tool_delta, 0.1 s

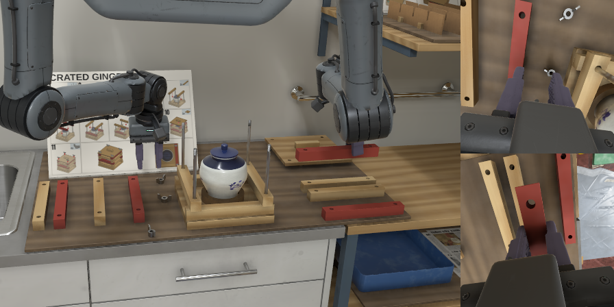R 337 511 1313, 17 98 4, 23 0 -97, 25. L -184 564 1296, -3 98 17, 97 -1 23, 36. Base. Camera 680, 2 38 92, 100 -4 0

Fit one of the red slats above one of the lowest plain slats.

R475491447500499500475 L524472521500500500500 B500500500
